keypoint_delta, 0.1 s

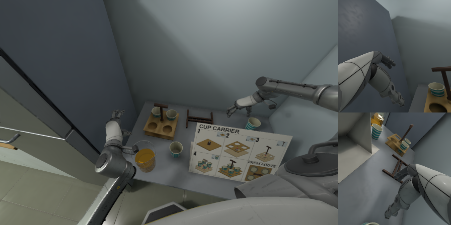R 443 637 531, 11 99 -1, -97 11 20, 99, tips 9 -7 134, 26 108 135, 7 109 135, -11 44 71. L -213 517 383, 10 67 74, 41 65 -64, 99, tips 9 7 134, 26 -108 135, 7 -109 135, -11 -44 71. Base. Head -17 49. Camera 768, 0 75 66, 100 0 0

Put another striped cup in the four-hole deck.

R550501492513496518501502493t500499500m500500500r500500499 L500500500502503497498497503t500500500i500500500m500499500r500500500 B500500500
